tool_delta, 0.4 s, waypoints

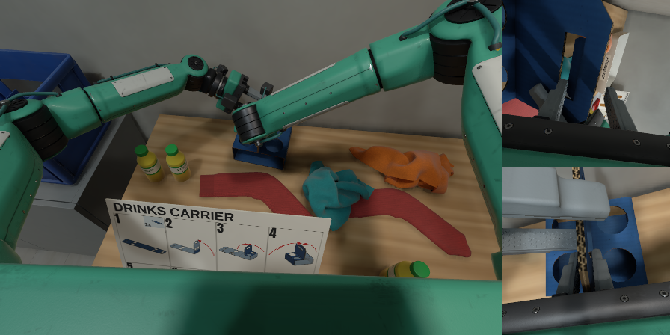R 27 548 507, 13 76 64, 98 0 -19, 16. L 31 487 527, 89 43 -17, 43 -90 -7, 50. Base. Camera 681, 0 83 55, 100 0 0

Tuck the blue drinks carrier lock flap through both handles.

R499501501500500500484 L500509519 B500500500
